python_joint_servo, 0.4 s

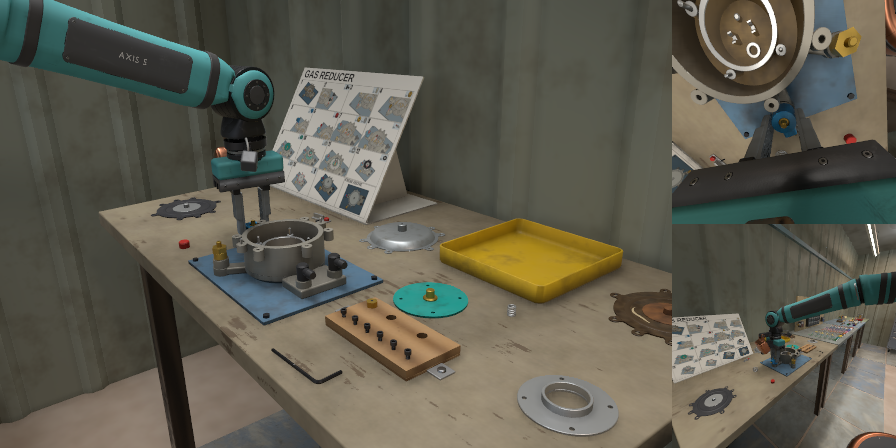R joints 0 9 102 0 69 -72, 712 7 50, 0 1 -100, -95 31 0, 31. Base. Camera 194 -791 383, 62 70 -34, 74 -68 -5
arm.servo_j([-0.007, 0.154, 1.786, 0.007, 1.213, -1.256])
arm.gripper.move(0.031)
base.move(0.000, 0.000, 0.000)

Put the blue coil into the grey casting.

arm.servo_j([-0.008, 0.154, 1.791, 0.006, 1.205, -1.255])
arm.gripper.move(0.046)
